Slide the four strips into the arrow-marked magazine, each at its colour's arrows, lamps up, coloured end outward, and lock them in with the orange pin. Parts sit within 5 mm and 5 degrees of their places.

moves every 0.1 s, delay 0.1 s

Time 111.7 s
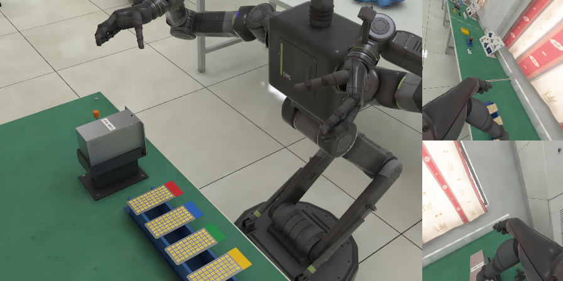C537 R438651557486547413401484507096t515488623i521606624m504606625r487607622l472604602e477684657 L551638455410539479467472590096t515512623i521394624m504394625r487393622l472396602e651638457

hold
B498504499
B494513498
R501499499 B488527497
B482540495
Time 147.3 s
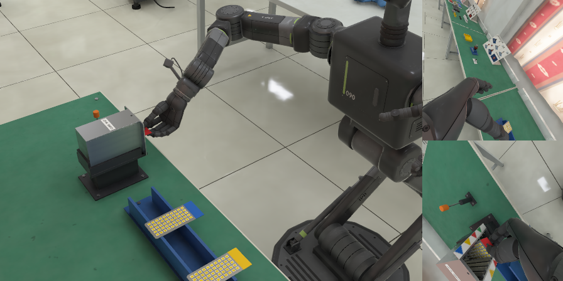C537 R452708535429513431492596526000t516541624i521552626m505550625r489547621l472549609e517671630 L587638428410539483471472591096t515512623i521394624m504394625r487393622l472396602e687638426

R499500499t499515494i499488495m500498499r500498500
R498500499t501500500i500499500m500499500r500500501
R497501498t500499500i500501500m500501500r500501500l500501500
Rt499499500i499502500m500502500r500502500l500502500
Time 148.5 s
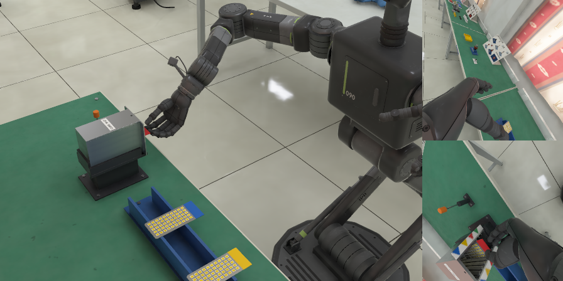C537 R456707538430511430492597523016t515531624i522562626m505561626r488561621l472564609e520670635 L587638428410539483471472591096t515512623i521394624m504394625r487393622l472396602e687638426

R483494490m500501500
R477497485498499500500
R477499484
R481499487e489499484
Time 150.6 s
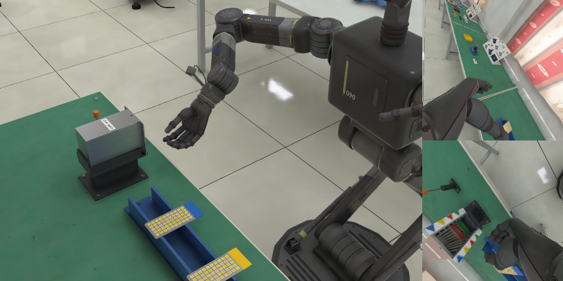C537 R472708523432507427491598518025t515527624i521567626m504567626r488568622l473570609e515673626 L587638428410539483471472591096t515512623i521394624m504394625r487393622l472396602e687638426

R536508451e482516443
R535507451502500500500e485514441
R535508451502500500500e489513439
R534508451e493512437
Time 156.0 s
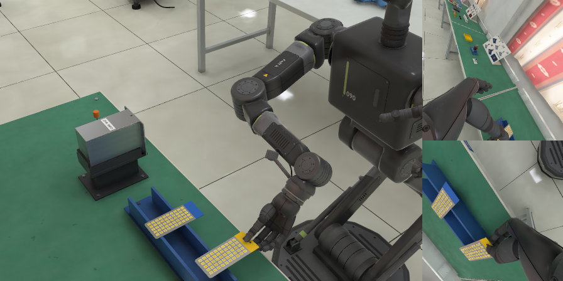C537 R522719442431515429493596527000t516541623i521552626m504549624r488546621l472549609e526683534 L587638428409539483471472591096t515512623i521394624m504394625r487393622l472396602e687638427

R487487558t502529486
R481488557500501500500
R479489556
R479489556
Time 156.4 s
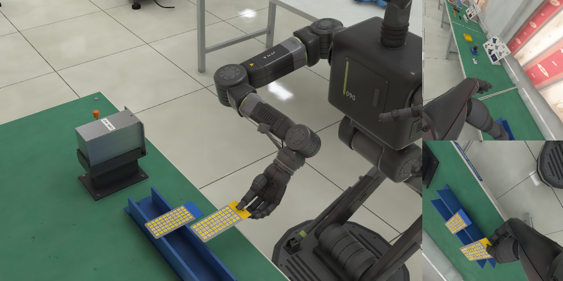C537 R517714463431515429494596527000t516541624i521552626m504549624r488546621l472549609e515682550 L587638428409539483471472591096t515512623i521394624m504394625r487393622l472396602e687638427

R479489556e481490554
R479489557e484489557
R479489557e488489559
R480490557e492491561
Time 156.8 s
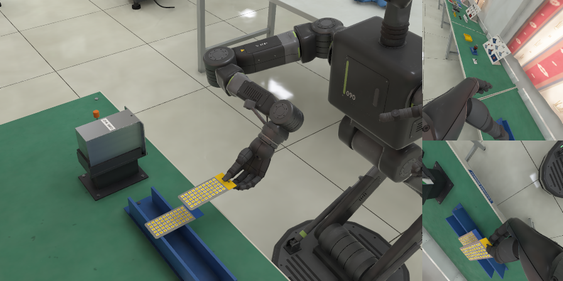C537 R509710484431515429494596527000t516541624i521552626m504549624r488546621l472549609e507679571 L587638428409539483471472591096t515512623i521394624m504394625r487393622l472396602e688638426

R479488557e497489564
R479488556e502489566
R479488556e508488568
R479490556e514488570
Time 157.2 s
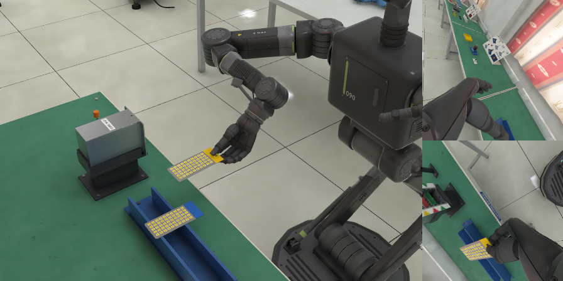C537 R501706505431515430494596527000t516541624i521552626m504549624r488546621l472549609e505675595 L587638428409539483471472591096t515512623i521394624m504394625r487393622l472396602e687638426

R478490556t501528485i498479489m500494497r501496498e521487570
R477491554e527488568
R475493552e532488564
R473495549
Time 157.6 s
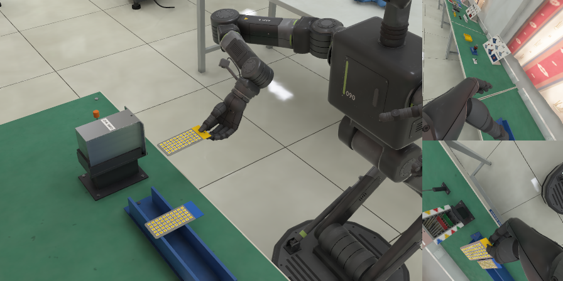C537 R493702526431515430494596527000t515540623i521552625m503549624r488546621l472549609e512670622 L587638428409539483471472591096t515512623i521394624m504394625r487393622l472396602e687639426

R472498546
R471498544
R472499541
R476499534
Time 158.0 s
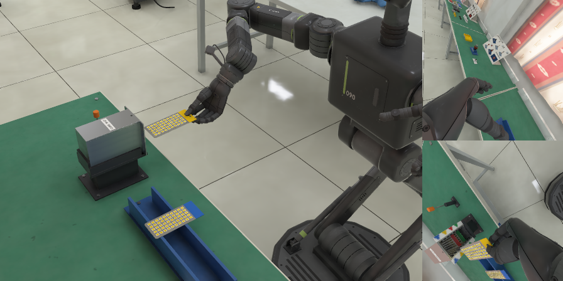C537 R482702544431515430494596527000t515540623i521551625m503549624r488546621l472549609e526667642 L587638428409539483471472591096t515512623i521394624m504394625r487393622l472396602e687638426

R482500524
R490500513
R496500505
hold
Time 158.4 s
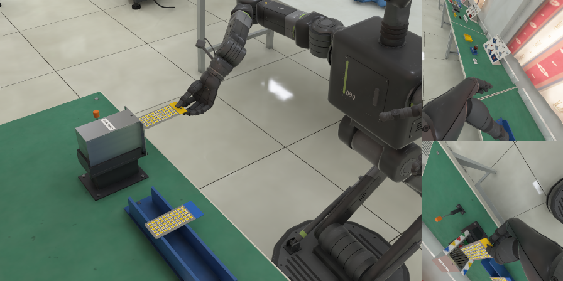C537 R476702552431515430494596527000t515540623i521551625m503549624r488546621l472549609e534665650 L587638428409539483471472591096t515512623i521394624m504394625r487393622l472396602e687638426

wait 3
R499500498
hold
R499500498
Rt500528486
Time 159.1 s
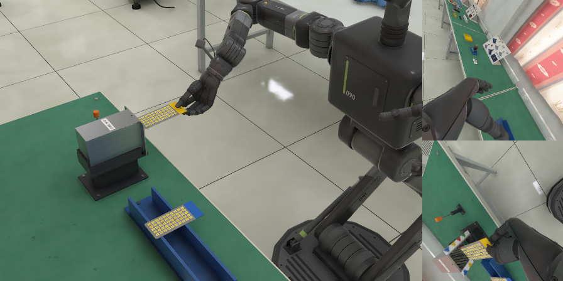C537 R476702552431515430494596527000t515540623i521551625m503549624r488546621l472549609e534665650 L587638428410539483471472591096t515512623i521394624m504394625r487393622l472396602e687638426

hold
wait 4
R499500499
R497501498498501501500
R495502497497502501500
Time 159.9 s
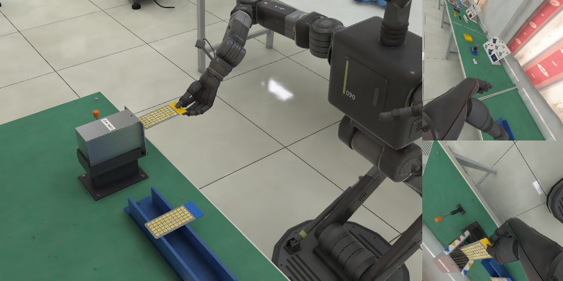C537 R476702552430515430494596527000t515540623i521551625m503549624r488546621l472549609e534665650 L587638428410539483471472591096t515512623i521394624m504394625r487393622l472396602e687638426

R494502497497502501500
R494501496498501500500
R494501496
R494500496499500500500
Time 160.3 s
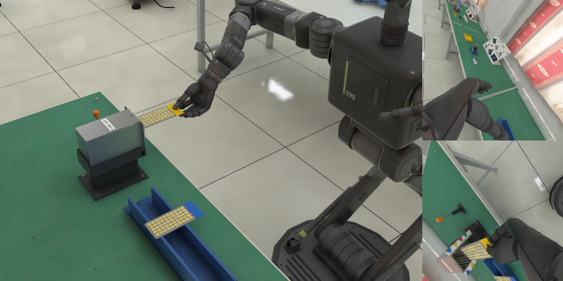C537 R474702551429512431493597523000t515540623i521551625m503549624r488546621l472549609e533666649 L587638428410539483471472591096t515512623i521394624m504394625r487393622l472396602e687638426

R494500496
R494499496
R494499496
R495499496
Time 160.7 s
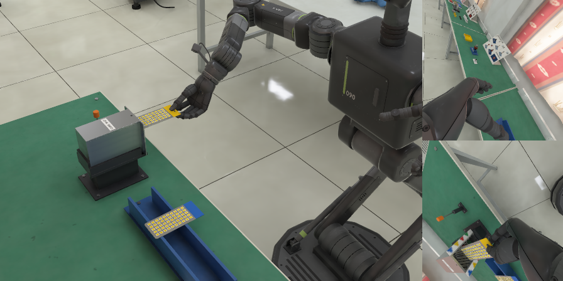C537 R472703549429511431493597523000t515540623i521551625m503549624r488546621l472549609e531666647 L587638428410539483471472591096t515512623i521394624m504394625r487393622l472396602e687638426

hold
hold
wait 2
Rt500527487i498478489
hold
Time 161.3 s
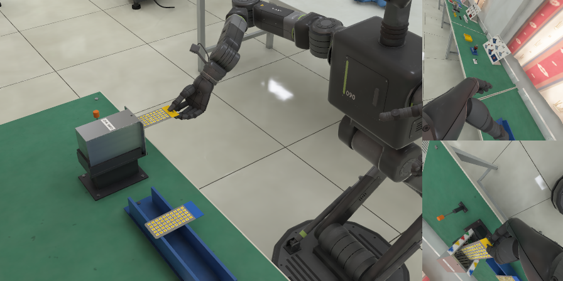C537 R471702549429511431493597523000t515540623i521551625m503549624r488546621l472549609e530667646 L587638428410539483471472591096t515512623i521394624m504394625r487393622l472396602e687638426

R500500501
hold
hold
hold
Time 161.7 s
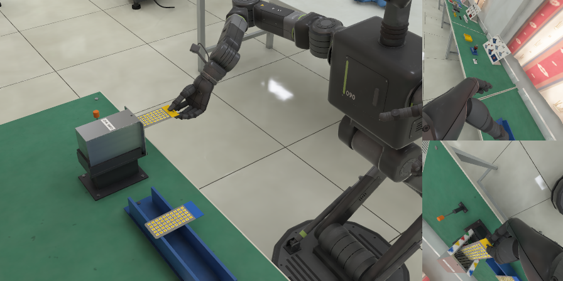C537 R471702549429511431493597523000t515540624i521551625m503549624r488546621l472549609e530666647 L587638428410539483471472591096t515512623i521394624m504394625r487393622l472396602e687638426

R495499496
R490499493
R482499487
R477500484
R473500481e481499480
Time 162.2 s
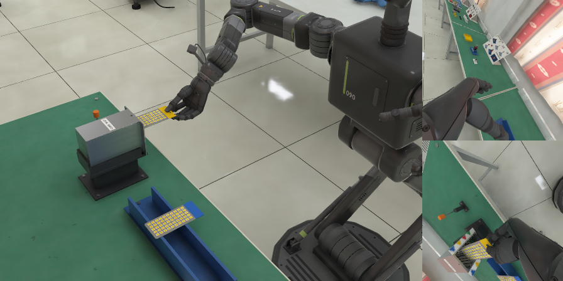C537 R468702547429511431493597523000t515540624i521551625m503549624r488546621l472549609e528667644 L588638428410539483471472591096t515512623i521394624m504394625r487393622l472396602e687638426

R473500481e482498480
R473499481e482500477
R475499482
R479500486
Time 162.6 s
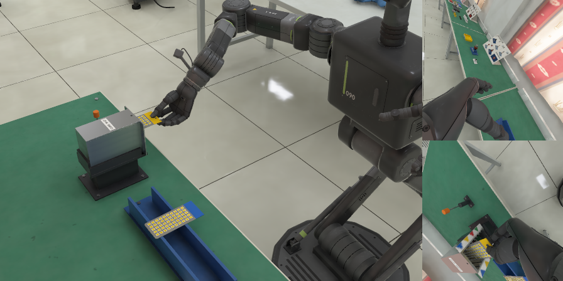C537 R458702539429511431493597523000t515540624i521551625m503549624r488546621l472549609e521667636 L587638428410539483471472591096t515512623i521394624m504394625r487393622l472396602e687638426

R484500490
R492500495
R497499498
hold
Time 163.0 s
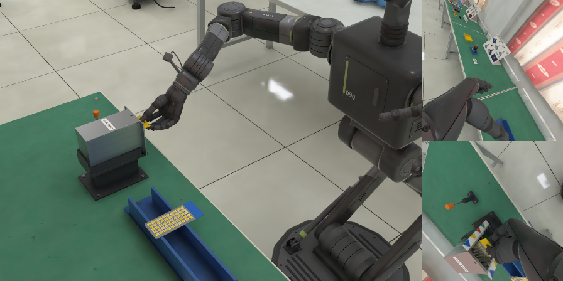C537 R451703535429511431493597523000t515540624i521551625m503549624r488546621l472549609e517668631 L587638428410539483471472591096t515512623i521394624m504394625r487393622l472396602e687638426

hold
R499500499t499515494i499489495m501498499r501498499
R498500499t501500500i500499500m500499500r500499500
R498500499t500499500i500501500m500501500r500501500l500501500
Rt500499500i499502500m499502500r500502500l500502500
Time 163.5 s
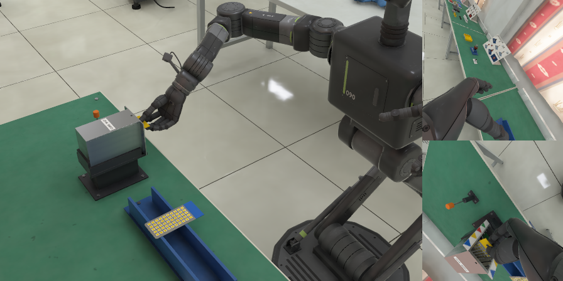C537 R451703535429511431493597523000t515539624i522552626m504549624r488546621l472549609e517668630 L587638428410539483471472591096t515512623i521394624m504394625r487393622l472396602e687638426

R499500499t499499500i500503500m500503500r500503500l500503500
R500500500t499498500m500503500r500503500l500504500
R505500503t499492500i500510500m500511501r500512500l500510500
R511498508t500487500i500513499m500512500r500517500l500517500
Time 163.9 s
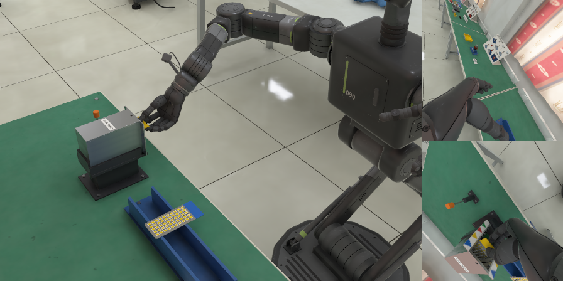C537 R451703534429511431493597523002t515536624i521555626m503552624r488549621l472552609e517668630 L587638428410539483471472591096t515512623i521394624m504394625r487393622l472396602e687638426

R515493511499499499500t500487500i500514499m500515500r500520501l500517500
R515488511498498499500t500493500i500509500m501511500r500513500
R506483506497497498500t500497500m501507501l500506500
R495482498497497498500
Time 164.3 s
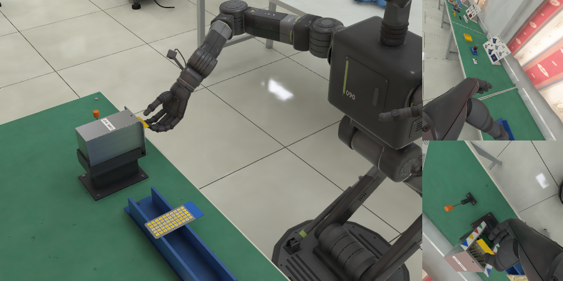C537 R455701538430511430494597522031t515523624i521570625m503569625r488570622l472571609e520667635 L587638428410539483471472591096t515512623i521394624m504394625r487393622l472396602e687638426

R483487489497498498500
R478495484
R478499484
R481500487
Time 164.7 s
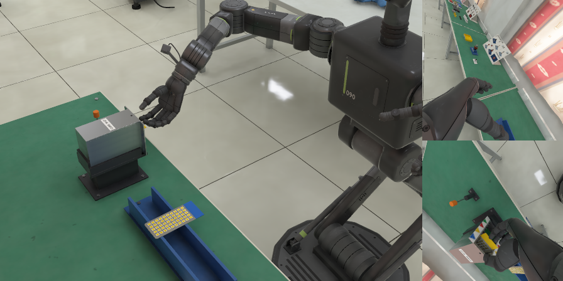C537 R451696535432510428496598518034t515522624i521571625m504571625r488572621l472573610e518667633 L587638428410539483471472591096t515512623i521394624m504394625r487393622l472396602e687638426

R487499491
R492499495e495497492
R496499497
hold
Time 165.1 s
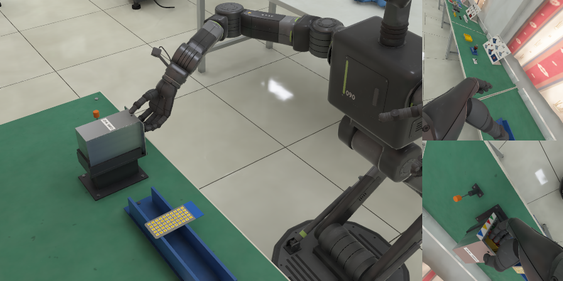C537 R446696531432510428496598518034t515522624i521571625m504571625r488572621l472573610e515667628 L587638428410539483471472591096t515512623i521394624m504394625r487393622l472396602e687638426

hold
hold
R504500503
R511500508i500501500
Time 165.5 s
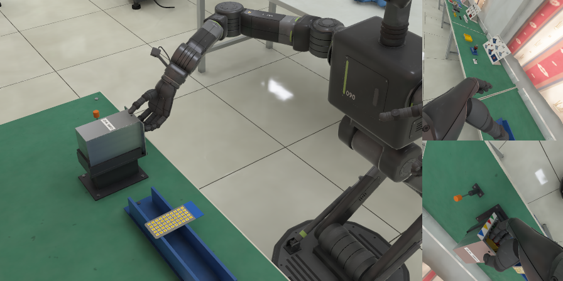C537 R445696531432510428496598518034t515522624i521571625m504571625r488572621l472573610e515666627 L587638428410539483471472591096t515512623i521394624m504394625r487393622l472396602e687638426

R524500516
R534501518
R542506506501500500500
R543512487502500500500
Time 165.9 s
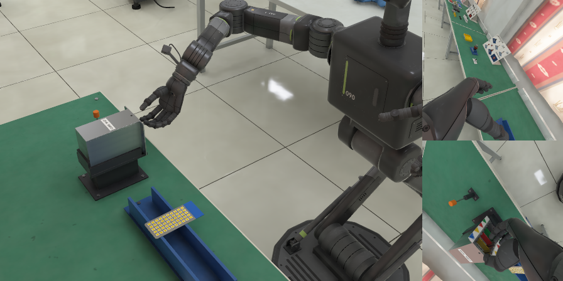C537 R455697536432510428496598518035t515522624i521572625m504571625r488572621l472573610e519666634 L587638428410539483471472591096t515512623i521394624m504394625r487393622l472396602e687638426

R540517467502500501500
R536519457502500501500e479507465
R534520451503500501500
R534520452
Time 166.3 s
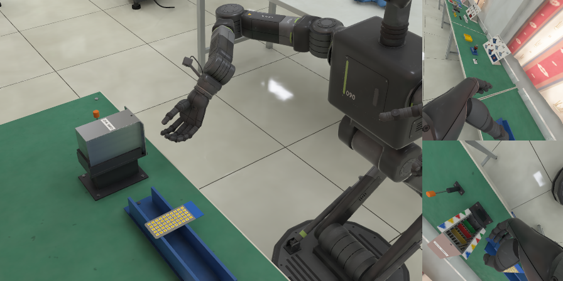C537 R470703525431512428495598521035t515522624i521572625m504571625r488572621l472573610e516669629 L587638428410539483471472591096t515512623i521394624m504394625r487393622l472396602e687638426

R535520452503501500500
R534520453
R534520452502501500500e486516440
R533521452502500501500e491516440
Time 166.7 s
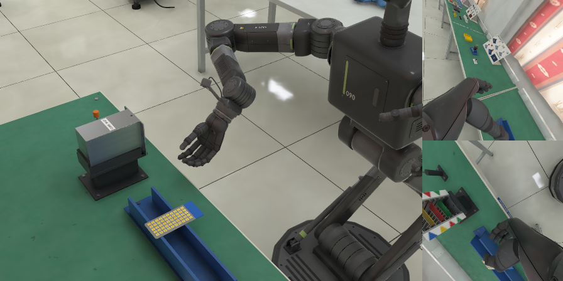C537 R483711507431514429494597524035t515522624i521572625m504571625r488572621l472573610e508674609 L587638428410539483471472591096t515512623i521394624m504394625r487393622l472396602e687638426

R530521453502500501500e495516440
R525522454502500500500e500517443
R519521457e503516449
R514520460e506514456
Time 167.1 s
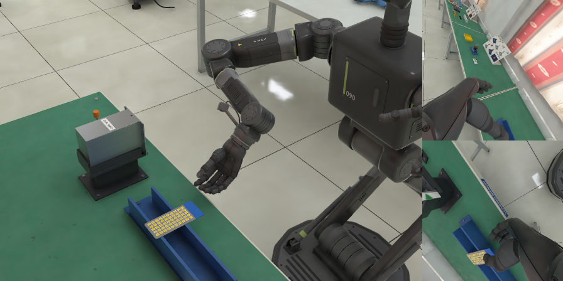C537 R493719488430515430494596527035t515522624i521572625m504571625r488572621l472573610e506681587 L587638428410539483471472591096t515512623i521394624m504394625r487393622l472396602e687638426

R509516471
R505510480
R502505491
hold
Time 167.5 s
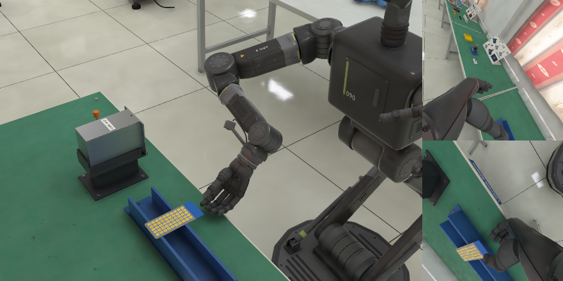C537 R497725477430515430494596527035t515522624i521572625m504571625r488572621l472573610e508685573 L587638428410539483471472591096t515512623i521394624m504394625r487393622l472396602e687638426

hold
hold
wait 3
R499498502
hold
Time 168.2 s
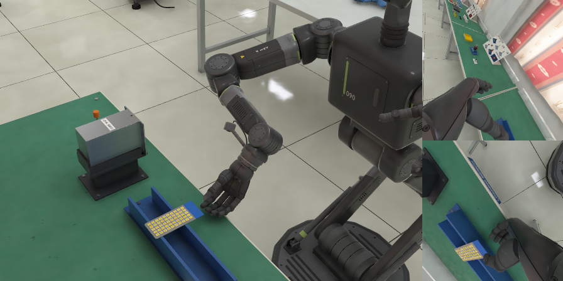C537 R497725477431515430494596527035t515522624i521572625m504571625r488572621l472573610e508686573 L587638428410539483471472591096t515512623i521394624m504394625r487393622l472396602e687638426

hold
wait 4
R496500498t500505500i500495500m500495500r500496500l500496500
R491500494
R486500490t500505500i500495500m500495500r500496500l500495500
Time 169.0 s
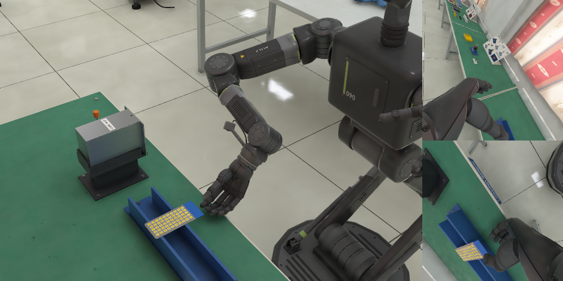C537 R496725477431515430494596527032t515523624i521571625m504570625r488571621l472572610e508685573 L587638428410539483471472591096t515512623i521394624m504394625r487393622l472396602e687638426

R483500489t500504500i500495500m500495500r500496500l500495500
R484500490t500504500i500495500m500495500r500496500l500494500
R487500492t500504500i500495500m500495500r500496500l500494500
R493500496t500504500i500495500m500495500r500496500l500494500
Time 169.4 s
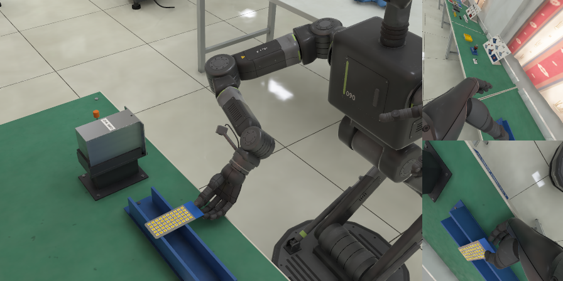C537 R491725473430515430494596527019t515529624i521564625m504563626r488565621l472565610e509685570 L587638428410539483471472591096t515512623i521394624m504394625r487393622l472396602e687638426

Rt500504500i500495500m500495500r500496500l501494500
Rt500504500i500494500m500494500r500496500l501494500
R500499501t500504500i500494500m500494500r500496500l500494499
Rt500504500i500494500m500494500r500496500l500495499
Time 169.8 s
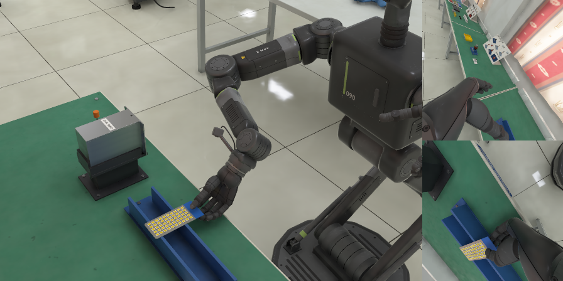C537 R489726472431515430494596527008t515534624i521557626m504557626r488560621l473558610e509685570 L587638428410539483471472591096t515512623i521394624m504394625r487393622l472396602e687638426

Rt500505500i500495500r500496500l500497500
Rt500505500r500496500
Rt500501499m500499499r500494500l500498500
Rt501513495i499491496m500496498r500492500l500496500
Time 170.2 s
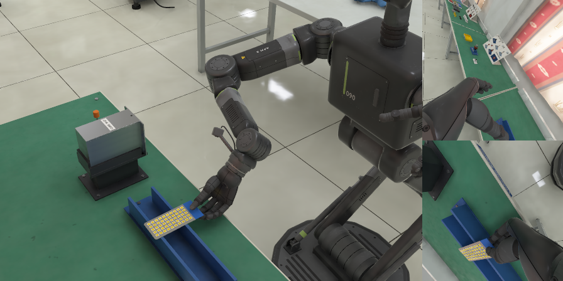C537 R489726472431515430494596527000t515538625i521553626m504551626r488555621l472553609e509685570 L587638428410539483471472591096t515512623i521394624m504394625r487393622l472396602e687638426

Rt503525489i498484493m500493496
Rt504532484i498482491m501491495
Ri499482491r501496498
Ri499480490m501491495r501496498
